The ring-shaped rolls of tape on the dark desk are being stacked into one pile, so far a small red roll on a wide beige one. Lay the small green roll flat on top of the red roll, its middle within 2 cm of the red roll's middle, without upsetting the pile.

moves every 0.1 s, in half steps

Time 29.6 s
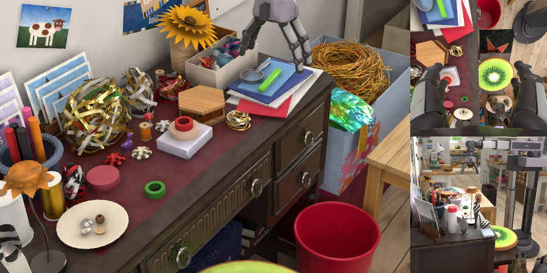C535 R532662556500600500580500440126t518426647i518574647m482574647r482426647e555601545

hold
R494500493501504503500t500506500i500494500m500494500r500506500
R488500483504510506500t500512500i500489500m500489500r500511500
R478500472504516511500t500511500i500489500m500489500r500511500
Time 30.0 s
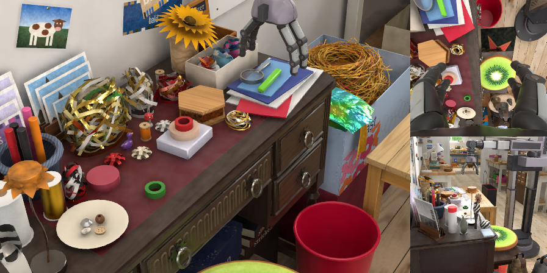C535 R530662554497600502577503436114t518435647i518565647m482565647r482435647e555601543

R467498461505522518500t500509499i500490499m500490499r500510499
R463496457506526520500t500506500i500489500m500489500r500511500
R462494454503528521500t500505500i500489500m500489500r500511500
R462492454501528522500t500505500i500488500m500488500r500512500
